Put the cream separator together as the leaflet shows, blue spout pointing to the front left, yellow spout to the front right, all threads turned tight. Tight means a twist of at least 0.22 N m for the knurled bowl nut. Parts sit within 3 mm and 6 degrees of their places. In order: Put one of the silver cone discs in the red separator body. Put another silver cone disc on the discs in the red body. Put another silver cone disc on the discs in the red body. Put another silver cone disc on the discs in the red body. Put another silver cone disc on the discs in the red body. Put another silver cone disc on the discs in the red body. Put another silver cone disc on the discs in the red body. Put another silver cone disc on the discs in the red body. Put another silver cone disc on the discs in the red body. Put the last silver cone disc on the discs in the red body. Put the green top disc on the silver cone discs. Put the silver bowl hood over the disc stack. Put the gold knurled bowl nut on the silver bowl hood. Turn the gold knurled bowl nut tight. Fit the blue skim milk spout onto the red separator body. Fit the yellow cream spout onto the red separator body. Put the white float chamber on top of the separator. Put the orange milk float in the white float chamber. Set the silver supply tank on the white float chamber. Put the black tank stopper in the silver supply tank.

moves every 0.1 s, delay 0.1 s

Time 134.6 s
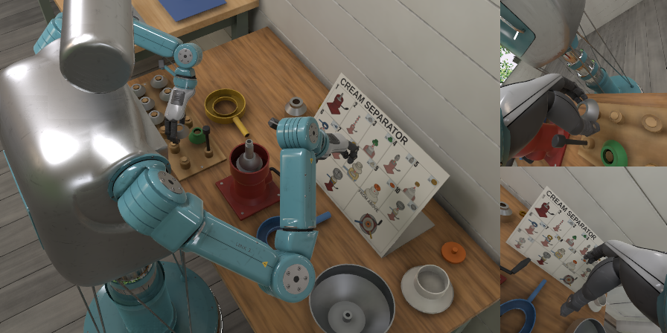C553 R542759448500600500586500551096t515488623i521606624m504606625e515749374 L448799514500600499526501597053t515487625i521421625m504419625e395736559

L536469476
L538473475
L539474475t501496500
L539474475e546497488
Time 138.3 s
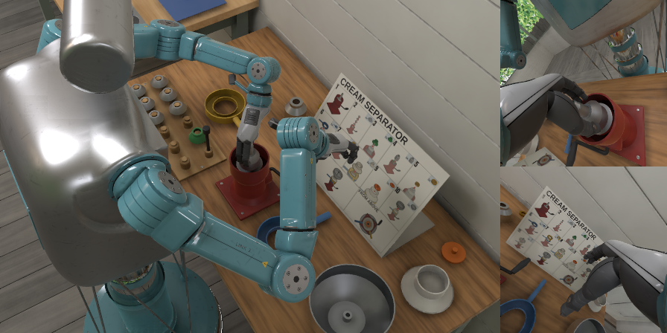C553 R542759448500600500586500551096t515488623i521606624m504606625e515749373 L495781483500600499527501596058t516490625i522418626m504417626e443736538

L480481518500502500500
L471496527500503500500
L465511532500503501500e465502525
L462520533499504501500e462503523
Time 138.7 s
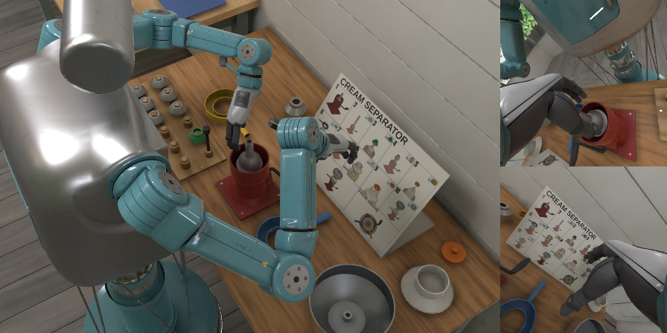C553 R542759448500600500586500551096t515488623i521606624m504606625e515749373 L486778492500600500530500595063t516492625i522414626m504414625e432735547

L462522533499504501500
L463522533500504501500
L464522533500504500500
L463522533500504500500
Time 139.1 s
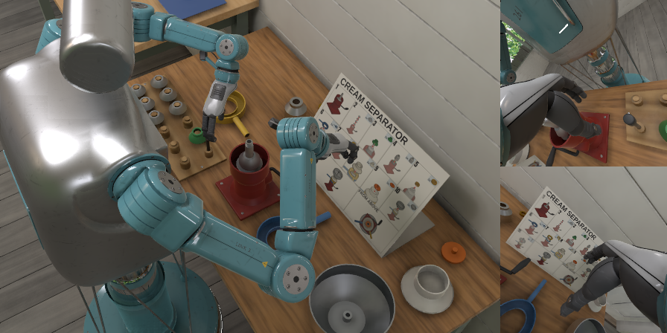C553 R542759448500600500586500551096t515488623i521606624m504606625e515749373 L468788507500600499536501593063t516492625i522414626m504414625e415737555

L463522534500504501500
L463521533500504501500
L463522533500504501500
L463522533500504500500
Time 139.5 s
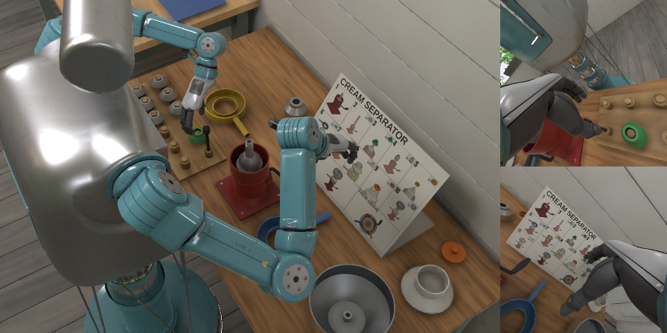C553 R542759448500600500586500551096t515488623i521606624m504606625e515749373 L454796520500600498540502592063t516492625i522414626m504414625e399735559

L463522533500503500500
L463521533501503500500
L463521533501504501500e477490503
L464522533500504501500e480490502
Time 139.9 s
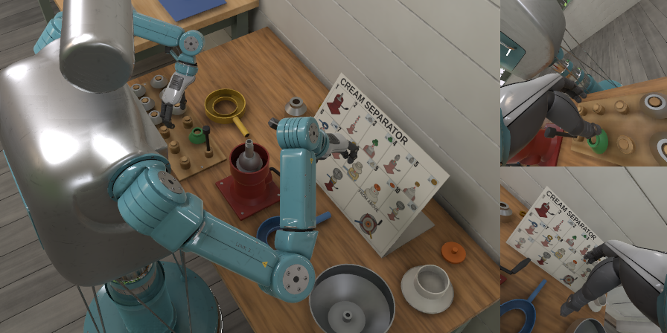C553 R542759448500600500586500551096t515488623i521606624m504606625e515749373 L438805534500600499545501589063t516492625i522414626m504414625e387732560

L465522533500504500500
L467524529500503500500
L473526524500503500500
L483526516
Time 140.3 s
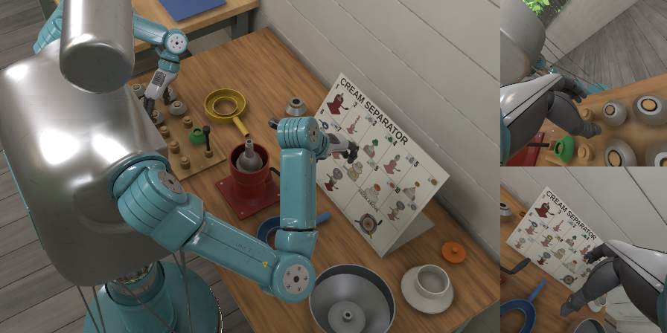C553 R542759448500600500586500551096t515488623i521606624m504606625e515749373 L423816548499600498550502587063t516492625i522414626m504414625e381731560

L492525508
L497521502
L499515500
L500507500
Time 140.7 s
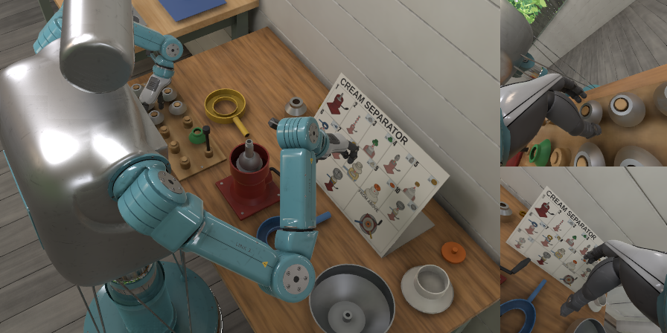C553 R542759448500600500586500551096t515488623i521606624m504606625e515749373 L421825550499600498550502586063t516492625i522414626m504414625e383735558

hold
L500500500
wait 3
Lt500497500i500505500m500505500
hold
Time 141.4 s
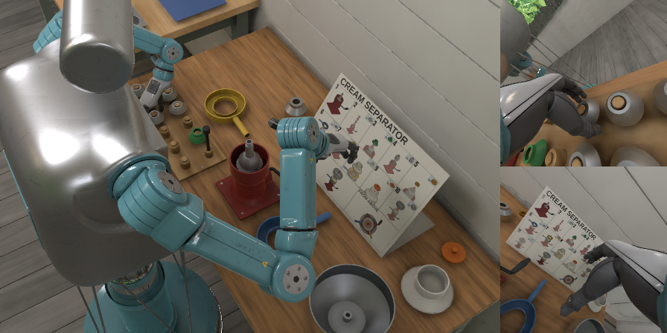C553 R542759448500600500586500551096t515488623i521606624m504606625e515749373 L420826550499600498550502586062t516492625i522415626m504415626e383735558

Li500505500m500505500
Lt499497500i500504500m500504500
hold
Lt500501500i500501500m500501500
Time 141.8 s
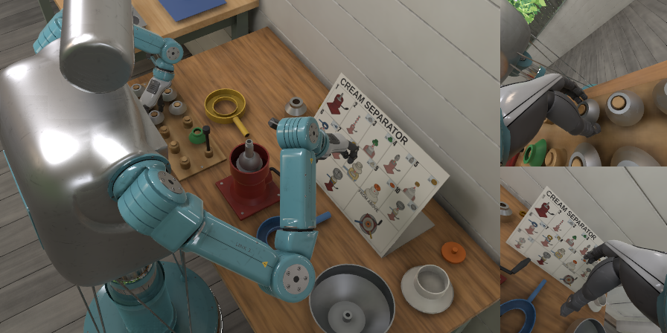C553 R542759448500600500586500551096t515488623i521606624m504606625e515749373 L420826550499600498550502586055t515489625i522420626m504420626e383735558

Lt500498500i499502500
hold
L501494500t501496500m500501500
L501484500
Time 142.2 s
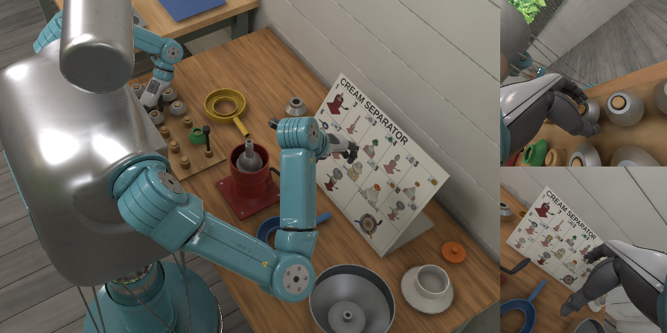C553 R542759448500600500586500551096t515488623i521606624m504606625e515749373 L420826550499600498550502586055t515490625i521421626m504420626e383735558

L503474497m500502499
L507470493t500496499i500503499
L517470485
L527472477
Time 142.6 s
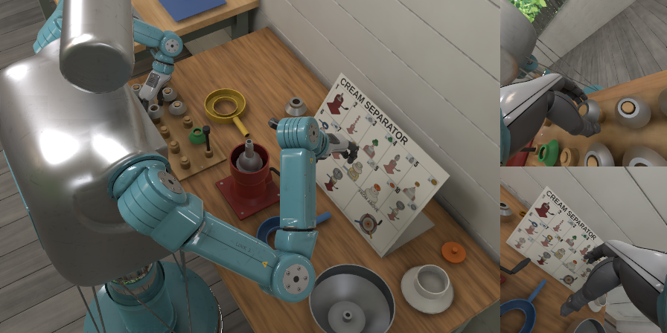C553 R542759448500600500586500551096t515488623i521606624m504606625e515749373 L423815548499600499550502586054t516489625i521421625m504420625e381730560

L533475470
L536476468e523505501
L536476467e527505501
L536477468
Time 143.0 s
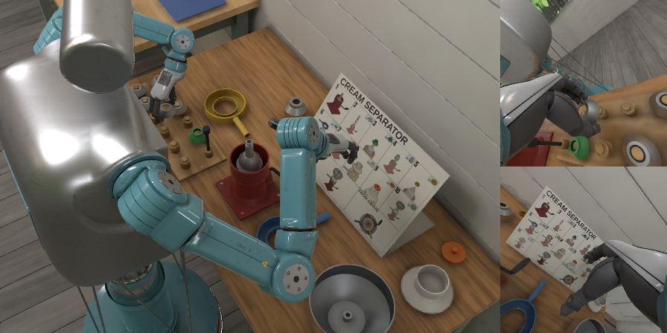C553 R542759448500600500586500551096t515488623i521606624m504606625e515749374 L439803534499600499550502586054t516489624i521421625m504421625e390732560

L536477468
L537477467
L537477467500500500500
L537477468
